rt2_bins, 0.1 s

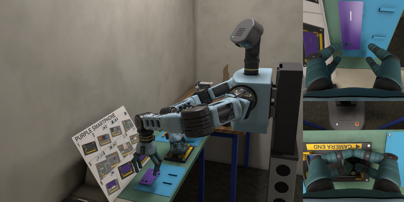R 357 77 824, -29 0 -96, 1 100 0, 0, tips 19 -7 108, 19 7 108, -19 9 109, -19 -9 109. L 427 342 874, 0 0 -100, -100 -4 0, 63, tips 19 40 131, 19 -40 131, -19 -40 131, -19 40 131. Base. Camera -43 1345 1512, 38 -88 -29, -92 -39 -4

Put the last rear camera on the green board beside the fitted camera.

0 128 128 128 128 128 128 255 128 128 128 128 128 128 128 129 129 128 127 129 128 128 128 128 128 128 109 128 128 128 128 128 128 128 128 128 128 128 128 128 128 128
